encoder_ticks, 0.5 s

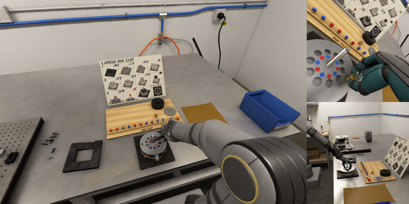R joints 134 9 131 143 -59 13 62, 409 -29 73, -1 0 -100, 98 -22 -1, 11, tips 14 29 103, 20 53 105, 4 52 104. Torso joints 579. Base. Camera 21 136 661, 73 -21 -65, -27 -96 0
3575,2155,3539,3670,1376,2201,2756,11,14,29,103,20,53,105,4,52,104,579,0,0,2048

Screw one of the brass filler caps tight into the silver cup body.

3381,1897,3493,3481,1638,2604,3301,0,13,43,97,19,44,102,4,44,101,579,0,0,2048
